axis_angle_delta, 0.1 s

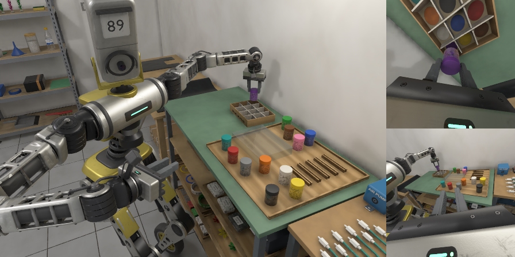R 370 -134 268, 0 98 -17, 100 0 0, 21. L 166 753 110, -4 17 -98, -98 -18 0, 43. Base. Camera 777 -518 705, -55 66 -51, 79 62 -5

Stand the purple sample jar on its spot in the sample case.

right position: 0.0 0.0 0.0; rotation: 0.18 -0.79 -0.59 0.1
left position: 0.0 0.0 -2.5; rotation: -0.77 -0.59 -0.22 0.2; gripper: 3.8
base: 0.0 0.0 0.0
